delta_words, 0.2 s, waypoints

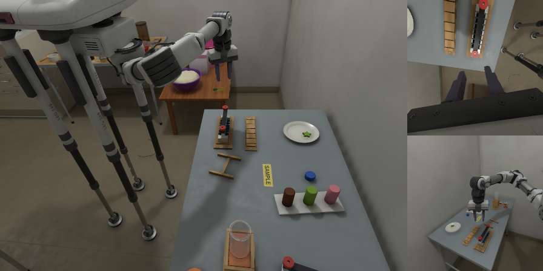R 44 489 943, 1 100 0, -97 1 -25, 38. Base. Camera 736, -6 65 76, 100 9 0

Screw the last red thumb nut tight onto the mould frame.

R left 24 up 43 near 2 tipright 6 open 40 B500500500
